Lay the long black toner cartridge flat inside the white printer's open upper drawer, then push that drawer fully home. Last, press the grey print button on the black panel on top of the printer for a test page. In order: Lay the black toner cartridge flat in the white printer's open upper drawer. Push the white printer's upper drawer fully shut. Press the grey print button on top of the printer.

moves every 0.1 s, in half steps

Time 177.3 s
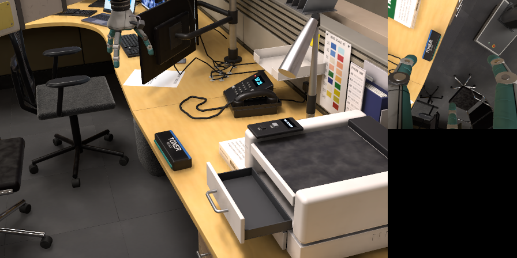C528 R438641646500600500404500472142t500418647i571541647m429541647e425580625

hold
R502500501500506500500t500504500i497498500m503498500
R506500506501514498500t500505500i496498500m504498500
R510500511503526499500i496498500m504498500
R513500513503538499500t500504500i496498500m504498500
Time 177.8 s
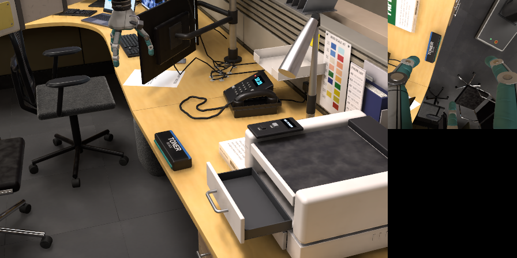C528 R439641647501600500402501481138t500423647i567539647m433539647e425580626

R519500516503550499500t500500501i499499500m501499500
R523500520504558498500t500510502i486492503m514492503
R526500522505564499500t500500499i500500499m500500499
R526500522507566500500t500502500i496498501m504498501
R525500521507566500500t500512501i485491501m515491501
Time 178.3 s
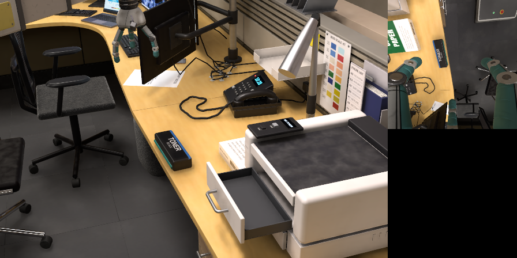C528 R446641653503600504407501536124t500428648i560535648m440535648e430580629

R524500523507566500500t500499500i504502499m496502499
R524500523507566500500
R525498524506566501500t500492498
R526498522508566502500
R526498522508566502500
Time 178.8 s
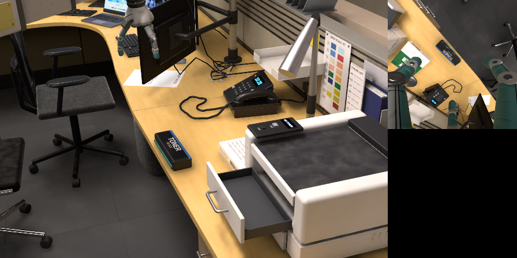C528 R452641658506600508442497581131t500427647i564537647m436537647e434580633

R525500521508566502500
R524498523508566502500
R524498523510566503500
R524498523510566503500
R525498521511566504500
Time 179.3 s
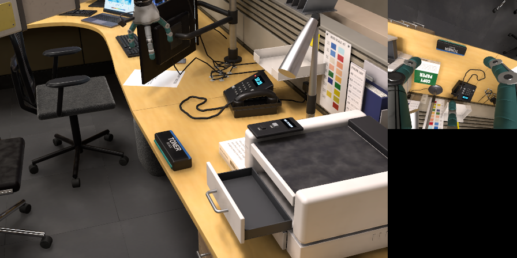C528 R458641664509599511496489599132t500426647i564537647m436537647e439580636

R526498522511566504500
R526498522510566506500
R526498522510564506500
R525498521510564506500
R525498521512566507500
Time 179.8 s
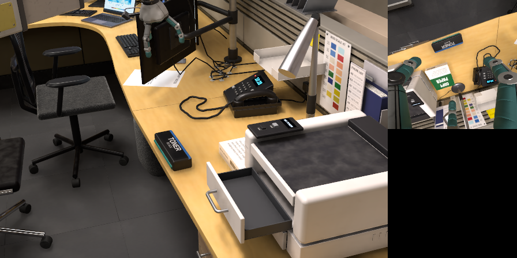C528 R465640670511598515551481584132t500426647i564537647m436537647e443580640

R524496523512566507500
R525498524512564507500
R523498520512560507500
R520498517512554507500
R515496514510542506500
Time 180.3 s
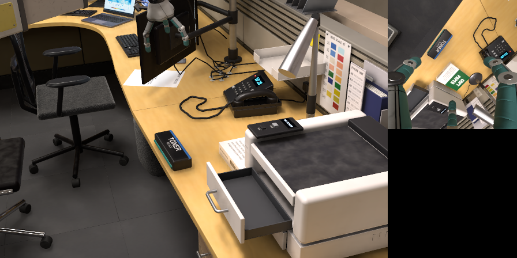C528 R471640675514597519587479545132t500426647i564537647m436537647e448580643

R512498512507532504500
R508498510503522502500
R506500506502514501500
R502500501502506501500
R500500500
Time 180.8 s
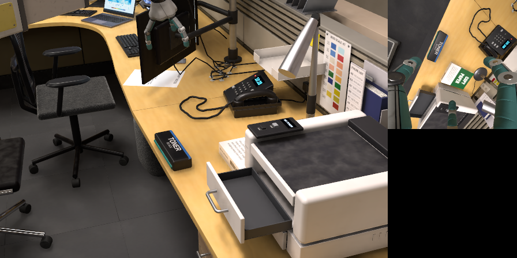C528 R473639677515597519593480531132t500426647i564537647m436537647e449580645

hold
hold
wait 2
R500504500
R500510500
R500518500e500518500
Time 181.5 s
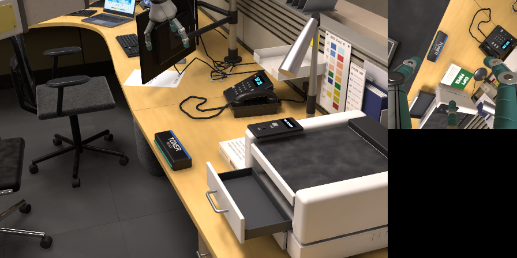C528 R473641677515597519593480532132t500426647i564537647m436537647e449580645

R500526500e500526500
R500534500e500534500
R500540500e500540500
R500546500e502544501
R500552500e503546502
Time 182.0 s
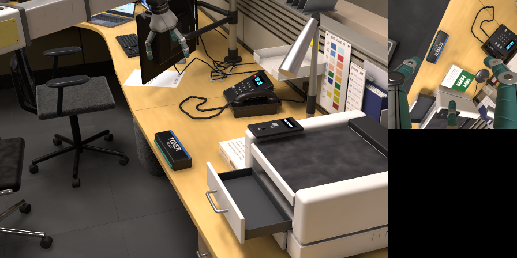C528 R473650677515597519593480532132t500426647i564537647m436537647e449589645

R500560500e504548505
R500560500e504548505
R500560500e502548504
R498560499e502548501
R500558500e502548501
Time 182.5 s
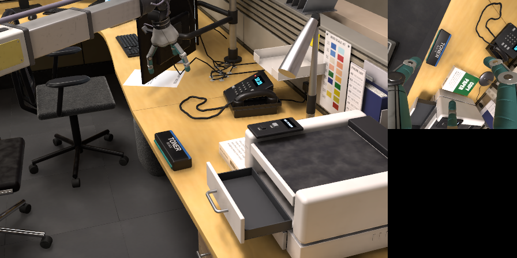C528 R473662677514597518593481532132t500426647i564537647m436537647e450602645

R500558500e500548500
R500560500e502548501
R500560500e502548501
R500560500e502548501
R500560500e502548501
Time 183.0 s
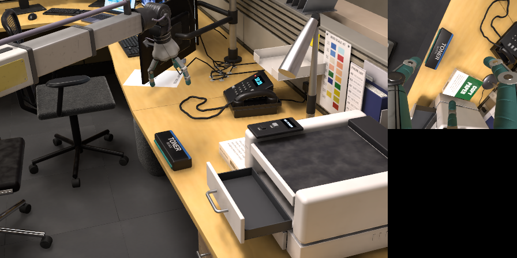C528 R473674677514597518593481532132t500426647i564537647m436537647e450614645

R500562500e502548501
R500558500e500548500
R500558500e500548500
R498560499e500548500
R500560500e502548501
